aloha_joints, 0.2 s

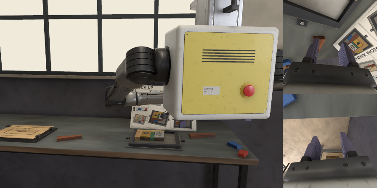R joints 72 73 -89 110 -96 73 -49, 440 -394 974, 1 10 -99, 100 -6 0, 49. L joints 63 19 -88 109 38 -79 8, 470 -32 947, 42 -21 -88, 91 16 39, 49. Torso joints 412. Base. Camera -685 307 1288, 98 -10 -15, -10 -100 1
[1.096, 0.339, -1.535, 1.907, 0.669, -1.379, 0.132, 0.53, 1.250, 1.275, -1.547, 1.924, -1.681, 1.269, -0.860, 0.52, 0.412, 0.000, 0.000, 0.000]

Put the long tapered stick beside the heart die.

[1.067, 0.320, -1.482, 1.865, 0.745, -1.336, 0.436, 0.53, 1.251, 1.275, -1.546, 1.924, -1.681, 1.270, -0.860, 0.52, 0.411, 0.000, 0.000, 0.000]
